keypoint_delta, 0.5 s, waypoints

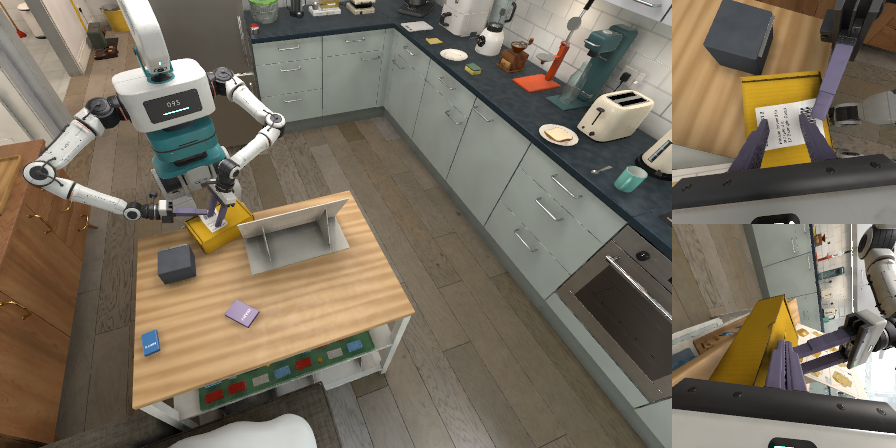R -537 1058 951, 93 28 25, 34 -90 -26, 0. L -483 1056 913, -40 90 -19, -66 -13 74, 53. Base. Camera 1913, 2 76 65, 100 -2 0

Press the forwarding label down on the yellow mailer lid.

R500497500497509503504491498 L501504499496499505502501499 B500500500
